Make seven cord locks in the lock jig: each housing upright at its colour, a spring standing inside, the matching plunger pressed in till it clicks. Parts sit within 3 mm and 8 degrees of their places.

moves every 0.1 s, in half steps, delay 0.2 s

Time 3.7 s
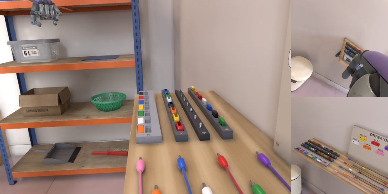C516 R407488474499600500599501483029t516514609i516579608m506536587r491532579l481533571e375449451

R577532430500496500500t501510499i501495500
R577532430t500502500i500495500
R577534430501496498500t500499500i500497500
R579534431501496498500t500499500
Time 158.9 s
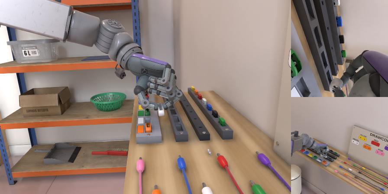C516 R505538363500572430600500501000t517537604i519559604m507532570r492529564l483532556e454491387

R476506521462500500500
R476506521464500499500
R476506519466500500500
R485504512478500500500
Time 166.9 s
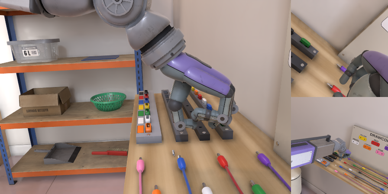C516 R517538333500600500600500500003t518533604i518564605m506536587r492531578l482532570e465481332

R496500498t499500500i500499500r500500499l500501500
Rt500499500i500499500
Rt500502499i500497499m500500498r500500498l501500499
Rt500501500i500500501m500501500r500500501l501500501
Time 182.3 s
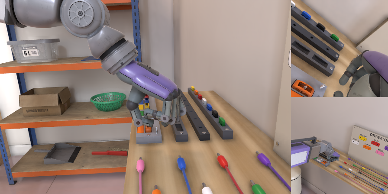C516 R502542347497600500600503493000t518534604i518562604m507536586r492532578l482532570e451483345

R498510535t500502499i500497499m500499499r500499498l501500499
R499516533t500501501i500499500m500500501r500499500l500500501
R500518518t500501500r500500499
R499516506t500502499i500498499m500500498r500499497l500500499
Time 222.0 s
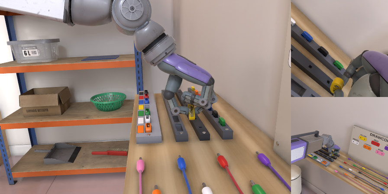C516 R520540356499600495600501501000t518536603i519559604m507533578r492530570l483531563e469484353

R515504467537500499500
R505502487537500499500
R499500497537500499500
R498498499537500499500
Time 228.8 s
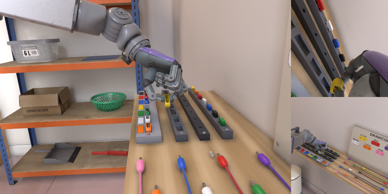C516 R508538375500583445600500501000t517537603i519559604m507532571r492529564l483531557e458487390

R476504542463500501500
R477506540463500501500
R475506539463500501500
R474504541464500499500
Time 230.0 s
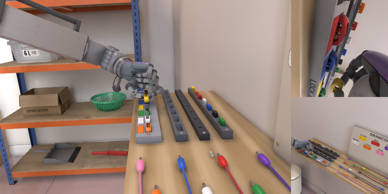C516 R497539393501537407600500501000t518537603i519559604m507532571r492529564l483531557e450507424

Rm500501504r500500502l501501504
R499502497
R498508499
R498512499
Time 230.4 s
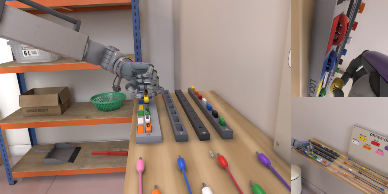C516 R497539393501538407600500501000t518537603i519560605m507533576r492530569l483531561e450507424

R498514499
R496510498
hold
R498500499
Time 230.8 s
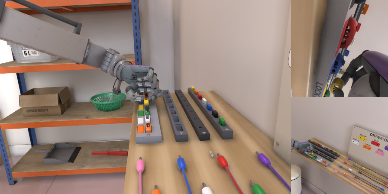C516 R497542393501538407600500501000t518537603i519560605m507533577r492530570l483531562e450509424

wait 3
R499500497
R499502497
R498504499
R498504499
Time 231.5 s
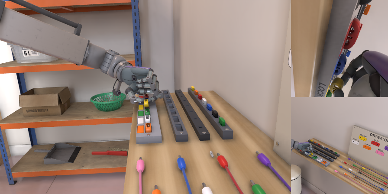C516 R497543393501538407600500501000t518537603i519560605m507533577r492530570l483531562e450510424

R498504499
R499506497
R500506500
R498504499t499500499i501496498m500500501r499500500
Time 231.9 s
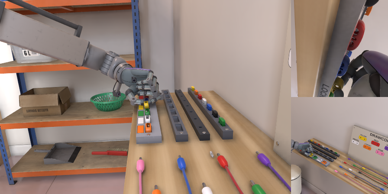C516 R497544393501538407600500501000t518537603i519560605m507533577r492530570l483531562e450511424

hold
hold
hold
Ri500498499
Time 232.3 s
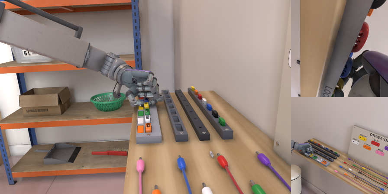C516 R497545393501538407600500501000t518536603i519560605m507533578r492530570l483531563e450512424

Ri499500500l500500499
Rt500499500i500501500l500500499
Rl501500500
Rt500498500i500501500l501500501
Rt500498500i500501500
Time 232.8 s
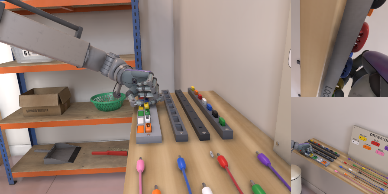C516 R497545393501538407600500501000t518536603i518561605m507533578r491530570l482531562e450512424

Rt500496501i499504501
Rt500497500i499505500
Rt500498500m500500501r500500501l500500501
Rt500499500i500501500m500501503r500501503l500500504
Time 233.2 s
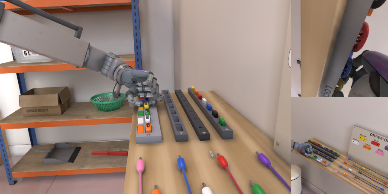C516 R497545393501538407600500501000t518533603i518562605m507533578r491530570l482531562e450512424

Rm500501505r500500505l500500505
Ri500499500m499501505
Rt500500501m499501504r500501503l500501504
Rm499501503r500501502
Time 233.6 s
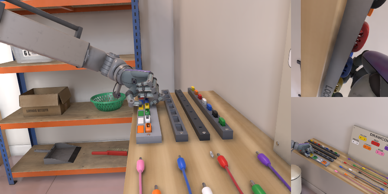C516 R497545393501538407600500501004t518531603i518566605m507534581r491530573l482531565e450512424

Rm500501502r500501502
Rm500501502l500501502
R501490498m500501502
R501482498
R499478497m500501501
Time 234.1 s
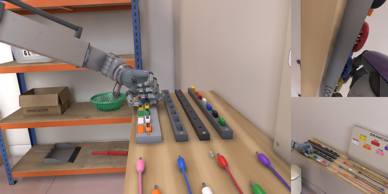C516 R497545393501538407600500501005t518531604i518566605m506535586r491531578l482532569e450512424

R498478499
R498478499
R500478496503500499500
R511482470514500498500
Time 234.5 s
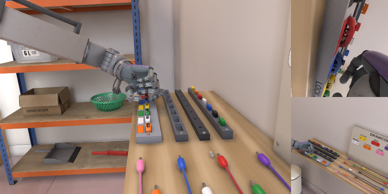C516 R497541393501538407600500501005t518531604i518566605m506536587r491531578l482532570e450509424

R524486445528500499500
R532490429536502501500
R533492427538500500500
R534490425538500500500
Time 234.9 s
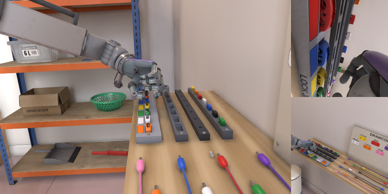C516 R500538387501549413600500501005t518531604i518566605m506536587r491531578l482532570e451503418

R533490427539500498500
R533490427539500498500
R533490427539500498500
R533492427538500500500
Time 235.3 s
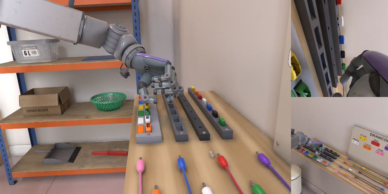C516 R507538373500570428600500500005t518531604i518566605m506536587r491531578l482532570e457493399

R534490425538500500500
R533492427538498500500
R533492427538500500500
R533492427539500498500
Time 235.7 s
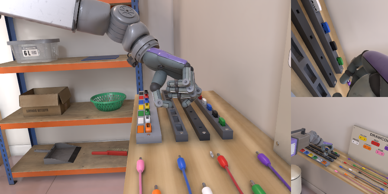C516 R514537360500586449600501500005t518531604i518566605m506536587r491531578l482532570e462486379

R533492427539500498500
R532492426538500500500
R533492427538500500500
R532492429538500500500
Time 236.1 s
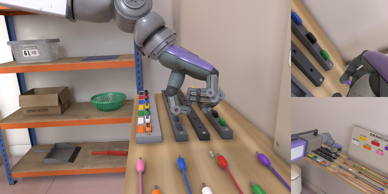C516 R521537347500596473600501501005t518531604i518566605m506536587r491531578l482532570e468482357

R531494433537500499500
R519496456523500499500
R507498481
R499500497503500499500
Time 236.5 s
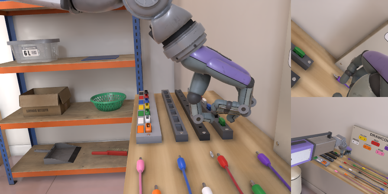C516 R528536334499600498600501501005t518531604i518566605m506536587r491531578l482532570e475480336

hold
hold
hold
Rt500503500i501496499
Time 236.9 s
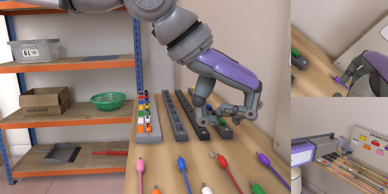C516 R528536333499600500600501501005t518531604i518566605m506536587r491531578l482532570e476480332

Rt500501499i500498499
Rt500503498i501496498m500499497r500499497l501500499
Rt500501500i500498500m500501500r499500500l501500501
Rt500499500i500499500m500501500r499500500
Rt500502500i500497499m500500499r500500498l501500499
Rt500501501i500499500m500500501r501500500l500500501
Rt500501500i500498500
Rt500503499i501496499m500499498r500499497l501500499
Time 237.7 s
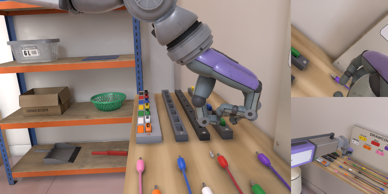C516 R528536333499600500600501501000t518534603i519561604m506536585r491531577l482532569e476480332

Rt500501500i500501500m500500501r499500500l500501501
R496500500500494500500i500501500
R494504503500480500500
R490510506501470498500l501500501
R488512505501464498500
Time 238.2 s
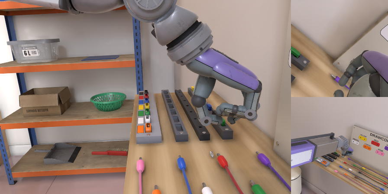C516 R528536333499600500600501502000t518536604i519560604m506536586r491531578l481532570e476480332

R488512505501464498500
R490510506500464500500
R490510506500464500500
R488512505500464500500
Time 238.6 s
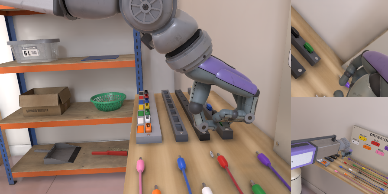C516 R527539335500600500597500524000t518535604i519560604m506536587r491531578l482532570e476483328

R491514504502472501500
R495518502
R498524499
R498526499
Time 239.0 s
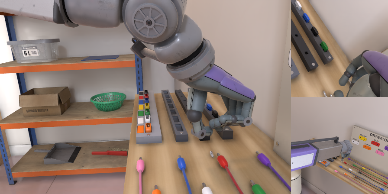C516 R525541336500600500589500546000t518535604i519560604m506536587r491531578l482532570e478485324

R498522499
hold
hold
hold
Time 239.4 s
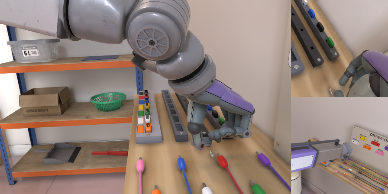C516 R525547336500600500588500547000t518535604i519560604m506536587r491531578l482532570e478489323

hold
R498502499
R498508499
R498510499
R496510498
R496510498
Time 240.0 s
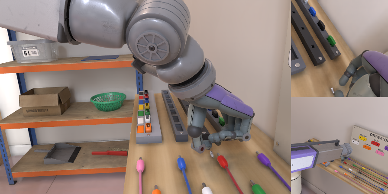C516 R525548336500600500588500547000t518535604i519560604m506536587r491531578l482532570e478491323

R496510498
R498508499
R499506497
hold
